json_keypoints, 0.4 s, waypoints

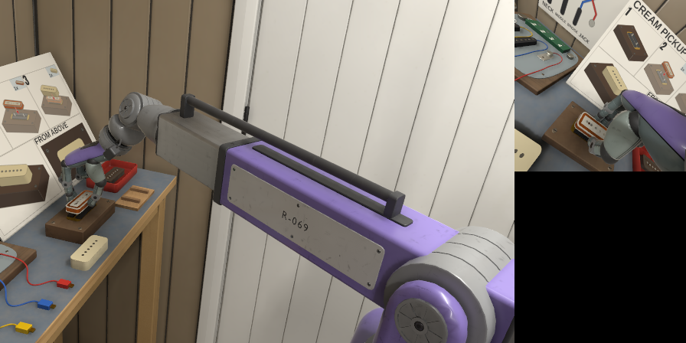R 749 -149 61, 1 2 -100, 97 25 2, 26, tips 15 26 122, 24 66 123, 6 67 123, -8 29 65, -17 31 56. Camera 98 520 570, 35 -84 -41, -89 -44 14
{"arm": {"points": [747.8, -152.0, 180.7, 726.8, -155.2, 60.4, 771.2, -143.6, 61.1], "thumb": [14.8, 25.5, 121.7], "index": [23.6, 66.1, 123.3], "middle": [6.0, 66.7, 122.9], "ring": [-8.0, 28.5, 64.5], "little": [-16.6, 31.2, 56.2]}}

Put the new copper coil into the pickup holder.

{"arm": {"points": [748.1, -151.2, 174.8, 733.7, -153.4, 54.6, 764.3, -145.4, 55.0], "thumb": [16.0, 34.4, 119.4], "index": [22.8, 59.7, 122.1], "middle": [5.8, 63.5, 121.8], "ring": [-8.2, 28.6, 62.9], "little": [-16.3, 30.6, 58.3]}}
